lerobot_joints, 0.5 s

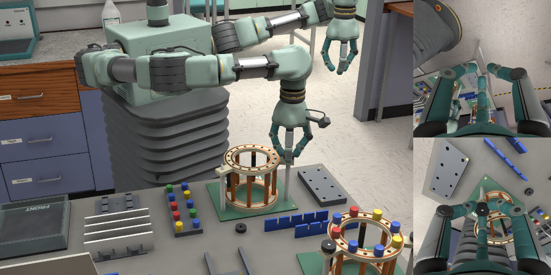R joints 102 -5 -96 69 -110 106 -36, 507 105 148, 0 0 -100, -25 -97 0, 22, tips 0 -19 146, 17 10 146, -16 10 146. L joints 120 74 -89 112 -133 152 61, 361 418 269, 0 0 -100, 14 99 0, 22, tips 0 19 147, 16 -10 146, -16 -9 147. Torso joints 294. Base. Camera 1258 -588 730, -76 46 -47, 53 85 -3
{"right_j1.pos": 102.0, "right_j2.pos": -4.9, "right_j3.pos": -95.9, "right_j4.pos": 69.2, "right_j5.pos": -110.3, "right_j6.pos": 106.3, "right_j7.pos": -35.8, "right_grip.pos": 16, "right_thumb_x.pos": 0.0, "right_thumb_y.pos": -18.8, "right_thumb_z.pos": 145.8, "right_index_x.pos": 17.3, "right_index_y.pos": 9.6, "right_index_z.pos": 145.5, "right_middle_x.pos": -16.1, "right_middle_y.pos": 10.2, "right_middle_z.pos": 146.1, "left_j1.pos": 120.5, "left_j2.pos": 74.2, "left_j3.pos": -89.3, "left_j4.pos": 111.5, "left_j5.pos": -133.5, "left_j6.pos": 151.6, "left_j7.pos": 60.6, "left_grip.pos": 15, "left_thumb_x.pos": 0.0, "left_thumb_y.pos": 18.9, "left_thumb_z.pos": 146.8, "left_index_x.pos": 16.5, "left_index_y.pos": -9.5, "left_index_z.pos": 146.5, "left_middle_x.pos": -16.3, "left_middle_y.pos": -9.4, "left_middle_z.pos": 146.7, "t1.pos": 294.1, "forward.pos": 0.0, "left.pos": 0.0, "turn_left.pos": 0.0}

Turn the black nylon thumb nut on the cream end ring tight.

{"right_j1.pos": 99.0, "right_j2.pos": -4.9, "right_j3.pos": -90.9, "right_j4.pos": 69.0, "right_j5.pos": -117.6, "right_j6.pos": 111.8, "right_j7.pos": 31.6, "right_grip.pos": 5, "right_thumb_x.pos": 0.0, "right_thumb_y.pos": -11.0, "right_thumb_z.pos": 141.8, "right_index_x.pos": 6.2, "right_index_y.pos": 5.6, "right_index_z.pos": 140.5, "right_middle_x.pos": -6.4, "right_middle_y.pos": -0.1, "right_middle_z.pos": 140.1, "left_j1.pos": 120.4, "left_j2.pos": 74.2, "left_j3.pos": -89.2, "left_j4.pos": 111.6, "left_j5.pos": -133.4, "left_j6.pos": 151.6, "left_j7.pos": 60.7, "left_grip.pos": 15, "left_thumb_x.pos": 0.0, "left_thumb_y.pos": 18.9, "left_thumb_z.pos": 146.8, "left_index_x.pos": 16.5, "left_index_y.pos": -9.6, "left_index_z.pos": 146.4, "left_middle_x.pos": -15.8, "left_middle_y.pos": -9.1, "left_middle_z.pos": 146.9, "t1.pos": 294.6, "forward.pos": -0.1, "left.pos": 0.0, "turn_left.pos": 0.0}
